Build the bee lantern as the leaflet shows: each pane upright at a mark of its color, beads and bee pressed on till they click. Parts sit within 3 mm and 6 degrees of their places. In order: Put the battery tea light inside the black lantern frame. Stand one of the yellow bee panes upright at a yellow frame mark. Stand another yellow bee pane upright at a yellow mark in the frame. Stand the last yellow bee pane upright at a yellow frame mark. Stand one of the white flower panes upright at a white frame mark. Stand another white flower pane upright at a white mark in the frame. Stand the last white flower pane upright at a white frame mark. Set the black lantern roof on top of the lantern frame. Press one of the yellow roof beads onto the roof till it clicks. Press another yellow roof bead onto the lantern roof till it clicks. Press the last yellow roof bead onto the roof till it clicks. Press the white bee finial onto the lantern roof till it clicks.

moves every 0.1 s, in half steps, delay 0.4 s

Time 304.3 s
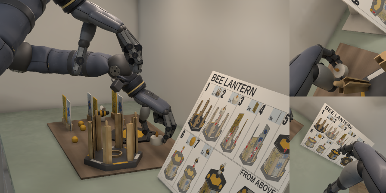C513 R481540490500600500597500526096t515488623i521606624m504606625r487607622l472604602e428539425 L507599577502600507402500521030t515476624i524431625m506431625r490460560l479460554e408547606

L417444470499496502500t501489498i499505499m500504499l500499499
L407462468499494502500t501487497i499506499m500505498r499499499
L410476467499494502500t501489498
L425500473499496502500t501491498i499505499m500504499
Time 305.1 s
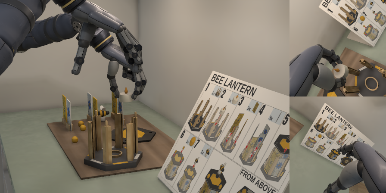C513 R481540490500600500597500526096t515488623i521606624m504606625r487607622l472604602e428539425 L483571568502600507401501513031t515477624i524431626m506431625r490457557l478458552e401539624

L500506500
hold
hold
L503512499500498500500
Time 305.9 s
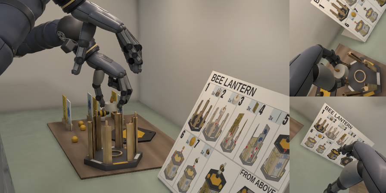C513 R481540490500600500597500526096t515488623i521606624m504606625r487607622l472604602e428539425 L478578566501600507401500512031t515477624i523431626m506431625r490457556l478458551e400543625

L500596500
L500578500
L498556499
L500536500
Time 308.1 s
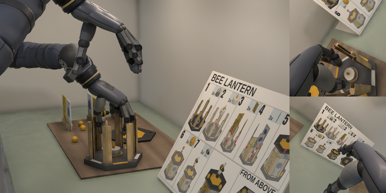C513 R481540490500600500597500526096t515488623i521606624m504606625r487607622l472604602e428539425 L478589565501600507401500511044t515483625i524424626m506423626r490459561l478460556e399547625

L477500592497486501500i500504500m500504501
L475504602497486501500i500502500m500502500
L474506604498484499500t502480494i499510497m500509496r500499498l500500499e442496561
L474502604498484499500t500499500i500501500m500501500r500499500l500500501e442496555
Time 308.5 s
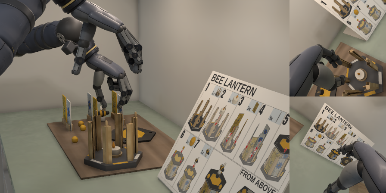C513 R481540490500600500597500526096t515488623i521606624m504606625r487607622l472604602e428539425 L476577571501600506400501507027t515473624i524431625m506431625r490460566l479461559e396543631

L473502603498484499500t501490497i499505498m500506498r500500499l501500499e439496551
L472504605497484501500t499509503i501496502m500497502r500500501l501500501e442498544
L472504605497484501500e442500539
L474504606498484499500r500500501e440496537
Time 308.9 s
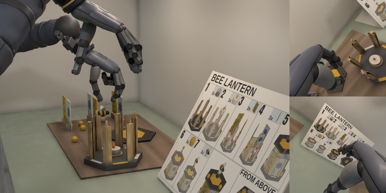C513 R481540490500600500597500526096t515488623i521606624m504606625r487607622l472604602e428539425 L471578593501600504400501495010t516463622i523439624m506438624r490460565l478461559e383543643

L474502604498484499500i500499500
L474502604497484501500m500499500
L474504604497484501500
L474506599498484499500
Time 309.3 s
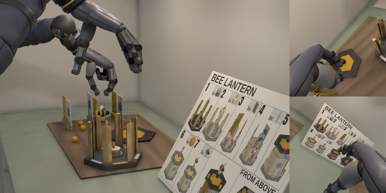C513 R481540490500600500597500526096t515488623i521606624m504606625r487607622l472604602e428539425 L465579616500600502401501483017t515469624i524436626m506437625r490460566l479461560e370542653

L479510580500486500500
L484520558500488500500
L492524531
L498526510500496500500
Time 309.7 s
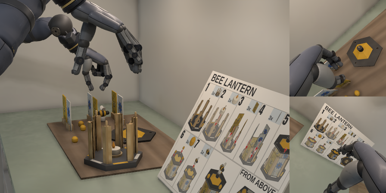C513 R481540490500600500597500526096t515488623i521606624m504606625r487607622l472604602e428539425 L459580638500600500404500472020t515470625i524436626m506436625r490460566l479461560e358542658

L500518500
hold
hold
hold
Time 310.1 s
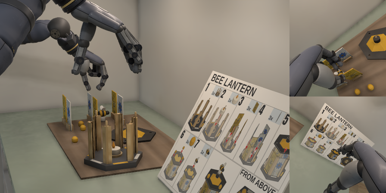C513 R481540490500600500597500526096t515488623i521606624m504606625r487607622l472604602e428539425 L456584649500600500406500465020t515470625i524436626m506436625r490460566l479461560e355543659

L502506501500502500500
L502516501
L502530501
L503538499500502500500t500495500i500505500m500504500
L503532499t500494500m500505500
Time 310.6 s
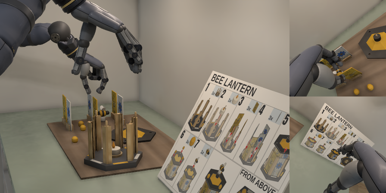C513 R481540490500600500597500526096t515488623i521606624m504606625r487607622l472604602e428539426 L456585649500600500407500465020t515470625i524436626m506436625r490460566l479461560e355543659

L500522500t500494500i500506500m500505500e500500500
L500510500t500494500i500506500m500505500
Lt500495500i500506500m500505500
Lt500495500i500506500m500505500
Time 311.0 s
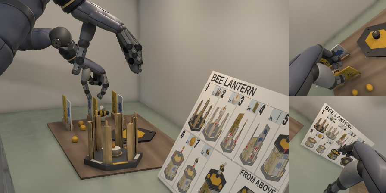C513 R481540490500600500597500526096t515488623i521606624m504606625r487607622l472604602e428539426 L457592649500600500406500466016t515468625i524438626m506437625r490460566l479461560e355546658

Lt500495500i500505500m500505500
L500498500t500497499i500502499m500503500
L500488500t500493497i499504498m500501498r500500499l500500499
L500472500t501488495i498505497m500503497r500500497l500500497
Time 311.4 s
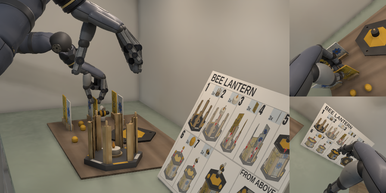C513 R481540490500600500597500526096t515488623i521606624m504606625r487607622l472604602e428539425 L457594649500600500406500466002t515462625i524445626m506444625r490460566l479461560e355545658

L500452494500502500500t501486495i498507497m500504497
L500440483502506501500r500500497
L503444454503510499500m499505498r500500497l501499497
L506454423503514499500
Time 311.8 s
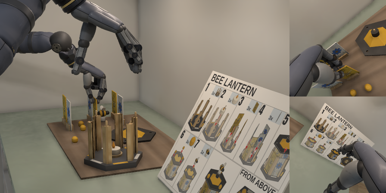C513 R481540490500600500597500526096t515488623i521606624m504606625r487607622l472604602e428539425 L457592649500600500406500466000t515461625i524447626m506446625r490460566l479461559e355545658

L507462404504518500500r500500497
L508462398505518498500r500500497l500500498e537490487
L508462396503518499500e540486486
L508460396503518499500t502488496r500499497l500500498
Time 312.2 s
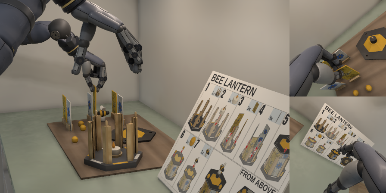C513 R481540490500600500597500526096t515488623i521606624m504606625r487607622l472604602e428539425 L457581642501600501404501471000t515459624i524447626m506445625r490460562l479460556e358542658

L508462396504518500500
L508462396503518499500
L508460398503518499500r499499499l500499499
L506460397503518499500
